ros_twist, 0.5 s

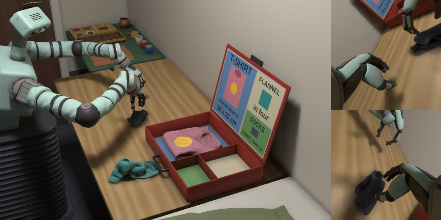R 575 -237 857, -5 -4 -100, 79 61 -6, 46, tips 13 10 104, 18 68 106, 3 69 105. L 628 -66 871, 0 0 -100, -85 53 0, 35, tips 13 -16 105, 18 -63 105, 4 -63 105. Base. Camera 43 -1921 1882, 32 80 -51, 92 -38 -2

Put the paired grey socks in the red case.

right_twist: {linear: {x: -0.015, y: -0.012, z: -0.002}, angular: {x: 0.32, y: -0.40, z: 0.00}}
right_gripper: {position: 0.046}
right_thumb: {thumb_x: 0.000, thumb_y: 0.000, thumb_z: 0.000}
right_index: {index_x: 0.000, index_y: 0.000, index_z: 0.000}
right_middle: {middle_x: 0.000, middle_y: 0.000, middle_z: 0.000}
left_twist: {linear: {x: 0.000, y: 0.000, z: 0.000}, angular: {x: 0.00, y: 0.00, z: 0.00}}
left_gripper: {position: 0.035}
left_thumb: {thumb_x: 0.000, thumb_y: 0.000, thumb_z: 0.000}
left_index: {index_x: 0.000, index_y: 0.000, index_z: 0.000}
left_middle: {middle_x: 0.000, middle_y: 0.000, middle_z: 0.000}
cmd_vel: {linear: {x: 0.000, y: 0.000}, angular: {z: 0.000}}
